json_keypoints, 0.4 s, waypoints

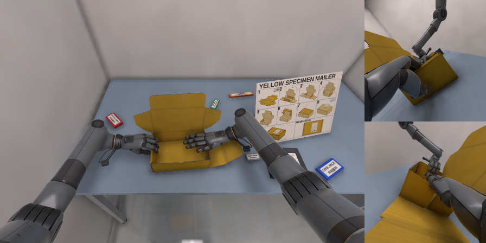R 530 -102 788, -17 37 -91, 6 93 37, 28, tips 57 104 74, 33 143 96, 6 153 102, -22 145 96. L 517 134 820, 6 -61 -79, -7 79 -61, 16, tips 17 -36 122, 26 -69 123, 6 -67 123, -15 -69 121. Base. Head 0 50. Camera 121 1 1493, 65 0 -76, 0 -100 0
{"right": {"points": [550.5, -146.5, 897.8, 528.2, -124.4, 779.6, 531.0, -80.0, 797.0], "thumb": [57.0, 103.6, 74.1], "index": [33.4, 142.9, 96.1], "middle": [5.6, 152.8, 101.6], "ring": [-22.0, 145.2, 95.9]}, "left": {"points": [509.9, 206.6, 915.0, 515.3, 147.9, 808.9, 517.9, 119.6, 830.8], "thumb": [16.8, -35.9, 121.8], "index": [25.6, -69.1, 123.2], "middle": [5.6, -67.3, 123.0], "ring": [-14.5, -68.7, 120.6]}, "base": [0.0, 0.0, 0.000], "head": [0.001, 0.872]}

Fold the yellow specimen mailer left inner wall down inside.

{"right": {"points": [552.1, -149.0, 887.9, 526.6, -127.3, 770.1, 530.2, -82.0, 787.7], "thumb": [58.9, 102.7, 73.2], "index": [33.2, 142.9, 96.1], "middle": [5.6, 152.7, 101.7], "ring": [-20.0, 143.4, 98.4]}, "left": {"points": [513.7, 203.2, 909.0, 518.8, 140.0, 806.6, 520.3, 124.0, 818.5], "thumb": [19.7, -57.4, 113.6], "index": [24.6, -54.3, 120.3], "middle": [5.6, -62.7, 122.1], "ring": [-14.6, -65.0, 119.7]}}
